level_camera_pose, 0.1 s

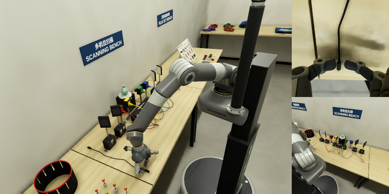R -86 934 710, 9 100 -2, 46 -3 89, 17, tips 0 -22 158, 30 125 157, 0 19 160, -30 124 157. Base. Camera 956, -4 52 85, 100 8 0
R478734428509600498546497589017t500500500i500500500m500500500r500500500 B500500500

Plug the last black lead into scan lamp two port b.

R478736427509600498546498589017t500499500i500500501
